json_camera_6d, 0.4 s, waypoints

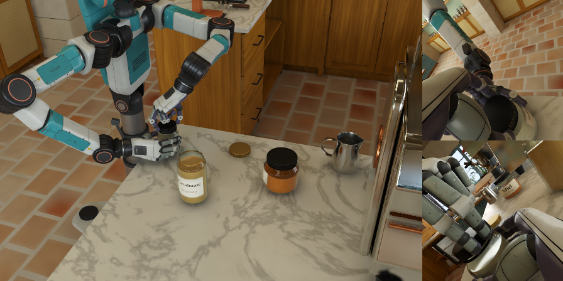R -140 -14 1510, 63 -33 71, 78 34 -53, 64, tips 15 6 123, 21 86 123, 5 84 124, -12 85 120, -27 82 106. L -144 -55 1482, 3 82 58, 94 -22 26, 58, tips 21 -12 122, 22 -86 123, 3 -83 123, -8 -28 66, -17 -31 57. Camera 909, -4 -82 -58
{"right": {"position": [-0.140, -0.014, 1.510], "rotation": [0.063, -0.880, -0.472, 0.778, 0.340, -0.529], "gripper": 0.064, "thumb": [0.015, 0.006, 0.123], "index": [0.021, 0.086, 0.123], "middle": [0.005, 0.084, 0.124], "ring": [-0.012, 0.085, 0.120], "little": [-0.027, 0.082, 0.106]}, "left": {"position": [-0.144, -0.055, 1.482], "rotation": [-0.337, -0.535, 0.775, 0.941, -0.220, 0.258], "gripper": 0.058, "thumb": [0.021, -0.012, 0.122], "index": [0.022, -0.086, 0.123], "middle": [0.003, -0.083, 0.123], "ring": [-0.008, -0.028, 0.066], "little": [-0.017, -0.031, 0.057]}}

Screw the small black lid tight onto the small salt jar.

{"right": {"position": [-0.140, -0.015, 1.509], "rotation": [0.063, -0.880, -0.471, 0.780, 0.337, -0.526], "gripper": 0.048, "thumb": [0.016, 0.050, 0.110], "index": [0.020, 0.059, 0.121], "middle": [0.005, 0.070, 0.122], "ring": [-0.012, 0.080, 0.120], "little": [-0.028, 0.081, 0.106]}, "left": {"position": [-0.121, -0.086, 1.458], "rotation": [-0.420, -0.377, 0.826, 0.903, -0.261, 0.341], "gripper": 0.087, "thumb": [0.015, 0.003, 0.122], "index": [0.024, -0.102, 0.120], "middle": [0.006, -0.100, 0.123], "ring": [-0.009, -0.030, 0.074], "little": [-0.018, -0.033, 0.066]}}
